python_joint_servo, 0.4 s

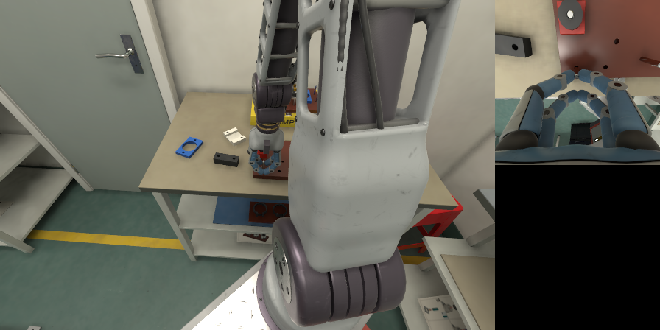R joints 30 18 141 1 21 102, 596 -171 59, 1 0 -100, -68 -74 -1, 3, tips 18 -11 146, 18 9 146, -18 6 146, -18 -6 146. Torso joints 373. Base. Camera 287 141 543, 52 -42 -74, -63 -78 0
arm.servo_j([0.521, 0.308, 2.452, 0.011, 0.372, 1.784])
arm.gripper.move(0.003)
arm.move_thumb(0.018, -0.011, 0.146)
arm.move_index(0.018, 0.009, 0.146)
arm.move_middle(-0.018, 0.006, 0.146)
arm.move_ring(-0.018, -0.006, 0.146)
torso.move(0.373)
base.move(0.000, 0.000, 0.000)

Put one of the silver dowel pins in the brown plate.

arm.servo_j([0.522, 0.339, 2.458, 0.012, 0.336, 1.782])
arm.gripper.move(0.000)
arm.move_thumb(0.018, -0.004, 0.143)
arm.move_index(0.018, -0.001, 0.143)
arm.move_middle(-0.018, -0.006, 0.141)
arm.move_ring(-0.018, 0.005, 0.141)
